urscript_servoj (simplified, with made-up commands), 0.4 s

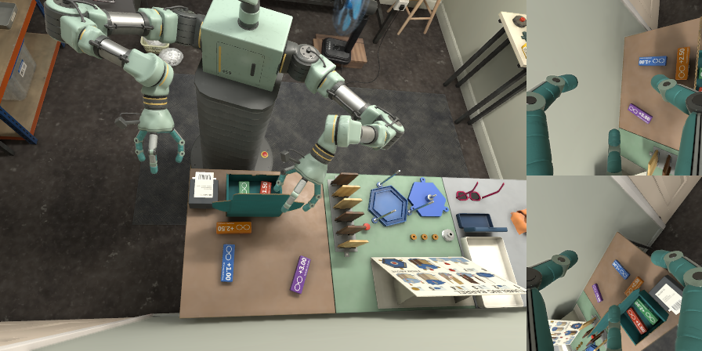R joints 123 40 -99 120 -128 83 48, 544 -117 490, 68 18 -71, -68 -18 -71, 100, tips 0 -58 146, 50 29 147, -50 29 146. L joints 93 60 -60 115 -131 98 -116, 553 273 490, 67 -24 -70, -63 -69 -35, 100, tips 0 58 147, 50 -29 147, -50 -29 147. Torso joints 424. Base. Camera 855 144 1304, -40 4 -92, -23 96 14
right: servoj([2.1490, 0.6999, -1.7326, 2.1020, -2.2389, 1.4445, 0.8315])
right: rq_move(75)
right: set_thumb([0.000, -0.058, 0.146])
right: set_index([0.050, 0.029, 0.147])
right: set_middle([-0.050, 0.029, 0.146])
left: servoj([1.6202, 1.0482, -1.0438, 2.0074, -2.2801, 1.7099, -2.0171])
left: rq_move(76)
left: set_thumb([0.000, 0.058, 0.147])
left: set_index([0.050, -0.029, 0.147])
left: set_middle([-0.050, -0.029, 0.147])
set_torso([0.424])
set_base([0.000, 0.000, 0.0000])

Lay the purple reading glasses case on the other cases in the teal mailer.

right: servoj([2.1501, 0.7008, -1.7324, 2.1037, -2.2388, 1.4454, 0.8320])
right: rq_move(76)
right: set_index([0.050, 0.029, 0.146])
right: set_middle([-0.051, 0.029, 0.146])
left: servoj([1.6211, 1.0487, -1.0433, 2.0095, -2.2801, 1.7107, -2.0160])
left: set_thumb([0.000, 0.058, 0.146])
left: set_index([0.050, -0.029, 0.146])
left: set_middle([-0.050, -0.029, 0.146])
set_base([0.002, 0.007, -0.0241])
